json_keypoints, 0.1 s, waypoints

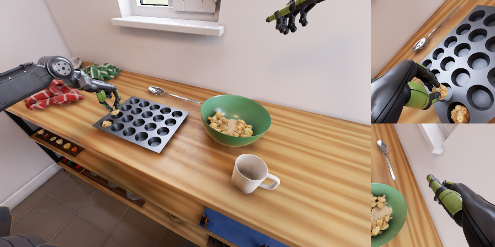R 622 -136 334, 0 -1 -100, 87 49 -1, 0, tips 64 96 80, 23 81 105, 5 84 111, -13 78 105, -32 69 91. L 516 445 67, -1 0 -100, -94 35 1, 7, tips 16 -38 125, 24 -59 125, 7 -59 125, -10 -43 56, -22 -42 51. Base. Head 15 42. Camera 103 23 437, 72 19 -67, 26 -97 0
{"right": {"points": [622.6, -135.2, 454.4, 613.4, -141.0, 334.5, 630.8, -131.2, 334.4], "thumb": [64.3, 96.0, 79.9], "index": [22.9, 80.7, 105.2], "middle": [5.1, 84.2, 110.7], "ring": [-13.0, 78.4, 105.3], "little": [-31.9, 68.9, 90.8]}, "left": {"points": [517.0, 444.2, 187.2, 503.7, 449.2, 67.3, 528.6, 439.8, 67.1], "thumb": [15.5, -37.6, 124.5], "index": [23.7, -59.3, 125.0], "middle": [6.7, -59.1, 125.0], "ring": [-10.1, -43.4, 55.8], "little": [-22.2, -42.1, 50.7]}, "base": [0.0, 0.0, 0.000], "head": [0.261, 0.734]}

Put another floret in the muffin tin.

{"right": {"points": [621.5, -136.4, 454.5, 613.4, -141.6, 334.5, 630.9, -131.9, 334.6], "thumb": [64.3, 95.2, 79.3], "index": [22.9, 80.8, 105.2], "middle": [5.1, 84.4, 110.8], "ring": [-13.0, 78.6, 105.3], "little": [-31.9, 69.0, 90.9]}, "left": {"points": [516.6, 439.5, 165.5, 506.8, 442.9, 45.5, 525.5, 435.8, 45.4], "thumb": [16.8, -47.0, 121.3], "index": [22.8, -54.4, 123.7], "middle": [6.3, -53.5, 122.9], "ring": [-10.4, -42.8, 56.0], "little": [-21.8, -42.1, 50.6]}, "base": [0.0, -0.8, 0.000], "head": [0.259, 0.734]}
